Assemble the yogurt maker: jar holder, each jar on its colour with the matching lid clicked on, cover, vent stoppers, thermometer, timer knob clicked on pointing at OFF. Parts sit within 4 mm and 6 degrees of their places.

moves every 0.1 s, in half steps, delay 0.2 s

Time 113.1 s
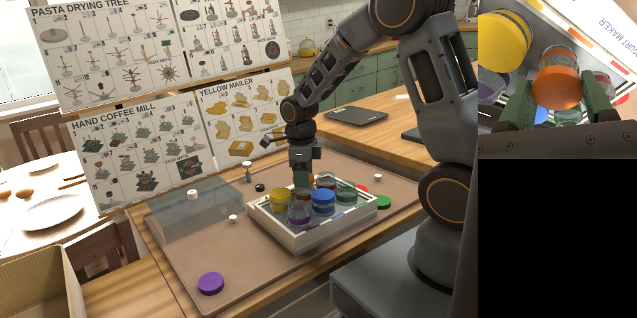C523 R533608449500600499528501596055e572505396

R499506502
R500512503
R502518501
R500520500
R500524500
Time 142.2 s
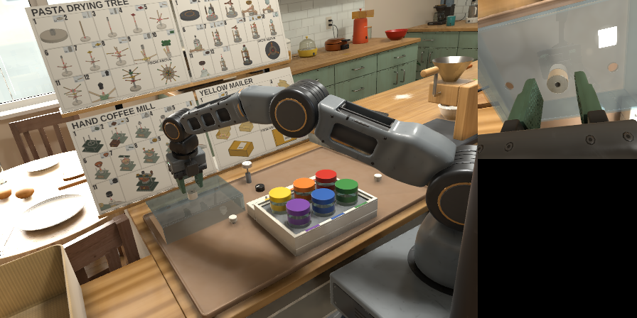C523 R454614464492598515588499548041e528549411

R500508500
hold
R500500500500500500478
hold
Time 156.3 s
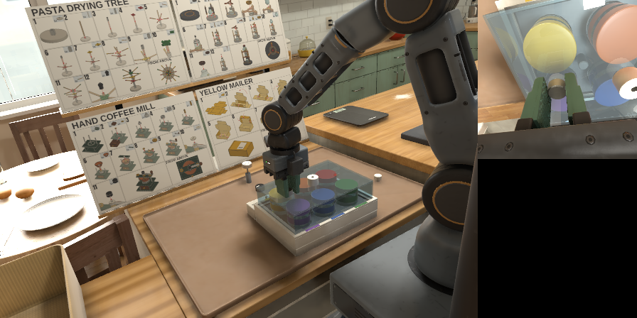C523 R521606432500600501588500548021e571503388

hold
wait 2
R505476504
R515454510500502500507
R542456528500506500500
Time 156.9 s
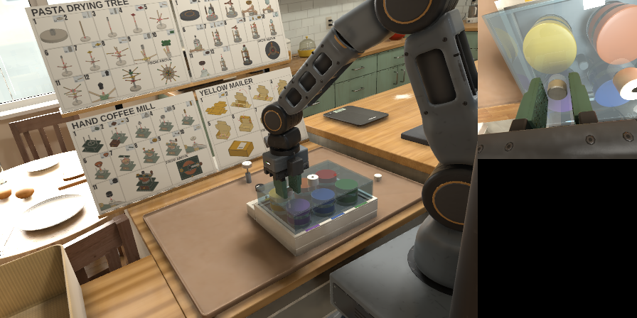C523 R521605432500600501588500548029e572503388

R568470546500510500500
R582486557500512500500
R587498558500512500500
R585506560501512498500
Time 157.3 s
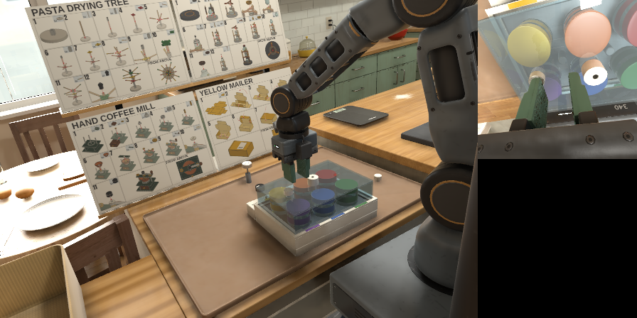C523 R531598439500600501590500543031e579501385

R587506561501512498500
R587504558501512498500
R587504558501512498500
R587506561500512497500
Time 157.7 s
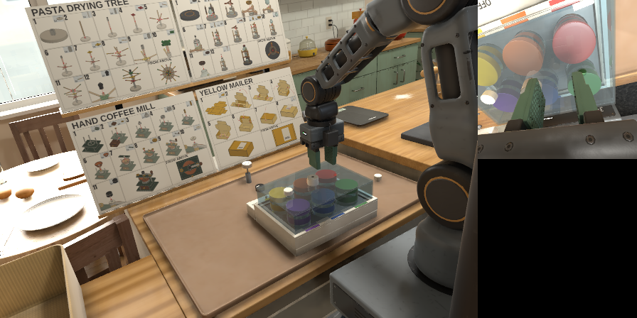C523 R550598452500600500594500535036e582501389

R589506562498512499500
R588506559500512500500
R588506559501512498500
R587508561501512498500
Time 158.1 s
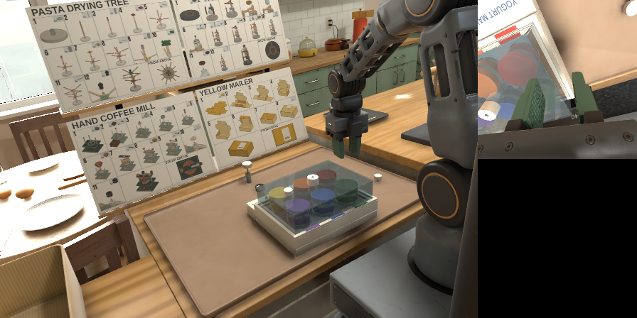C523 R569599465500600499596501526036e585503396

R582516557501510498500
R570538547501510498500
R553560536501508498500
R531576522
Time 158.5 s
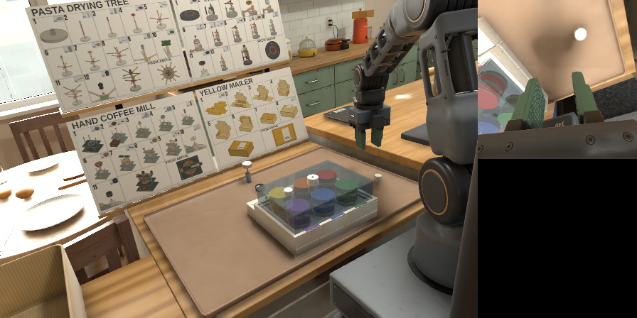C523 R587602477500600500598500518036e589507407

R514580511
R505570504
R500552500
R498528499
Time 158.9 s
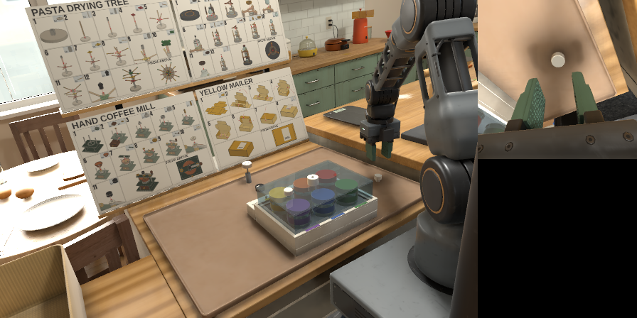C523 R593618481500600500599500516036e591513417

hold
hold
hold
R500516500500502500500
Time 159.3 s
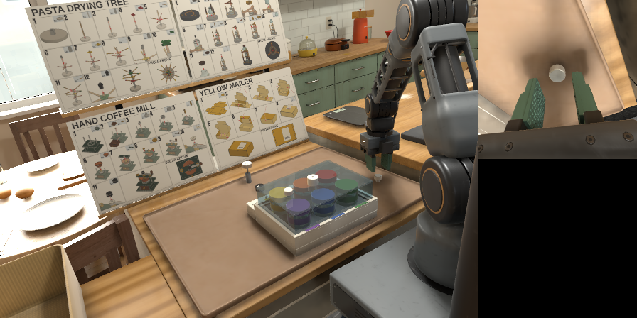C523 R593623481500600500599500516036e591515419

R500532500
R500538500
R500532500
R500518500
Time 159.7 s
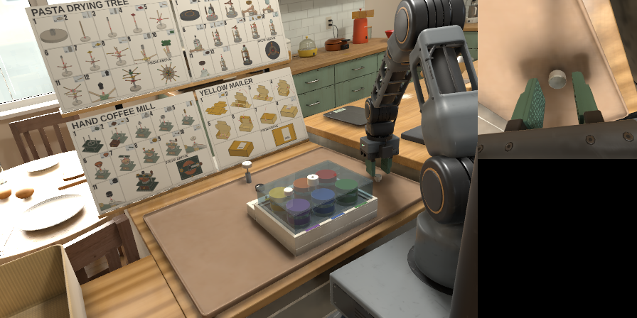C523 R593630481500600500599500515036e591517422

hold
R500500500
R500500500500500500480
hold
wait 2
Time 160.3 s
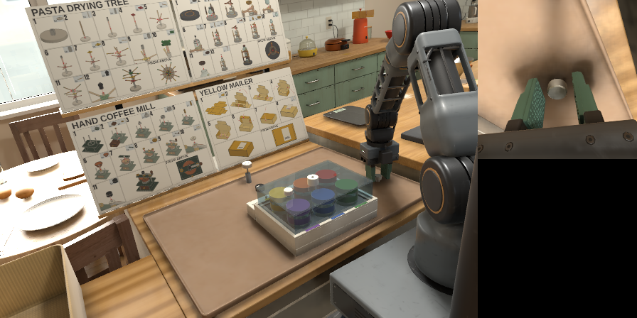C523 R593631481500600500599500515036e591518424

hold
hold
hold
hold
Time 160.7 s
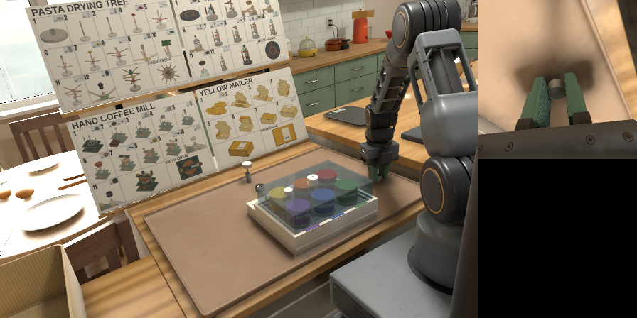C523 R593631481500600500599500515021e591518424

R498474499500500500493
R494446495500498500504
R480426484500494500500
R462420470498490499500
R445430457498486499500
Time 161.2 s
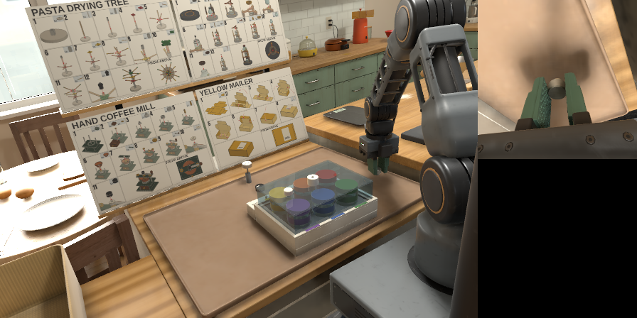C523 R590619479500600501598499518021e590513417

R434442445499484502500
R429452441499482502500
R427456440499480502500
R425456441499480502500
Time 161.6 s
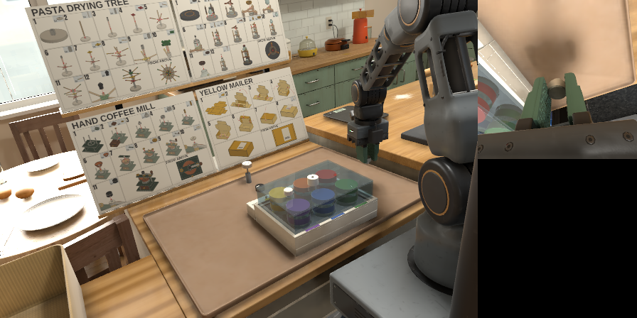C523 R578607469501600500596499528021e586505402

R425456441499480502500
R425466441500480500500
R429480441500482500500
R450508460499488502500
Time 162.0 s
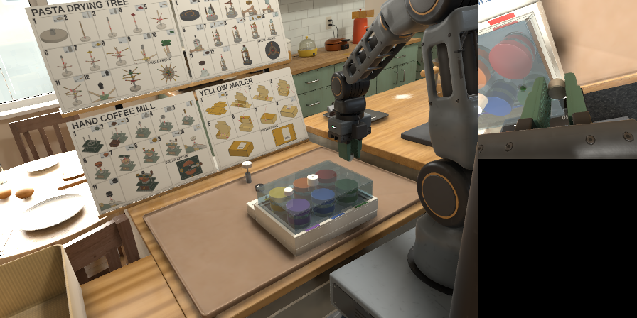C523 R560598454501600501590499544021e584501388

R473532479497494500500
R488530493
hold
hold
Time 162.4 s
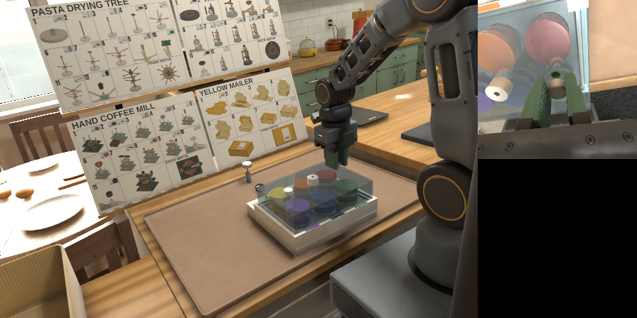C523 R554602450501600500588499548021e582501388

hold
R500506500
R498510499
R500514500
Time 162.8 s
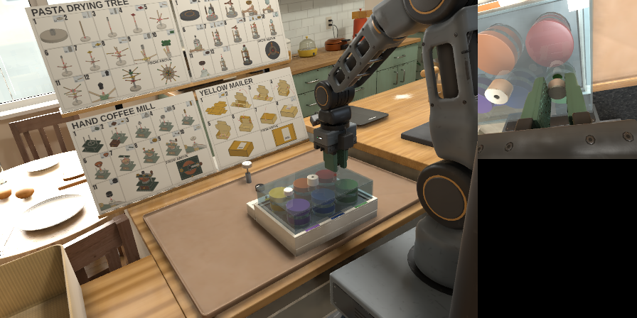C523 R554603450501600500588499548021e582501388

R500514500
R500514500
R500512500
R500508500
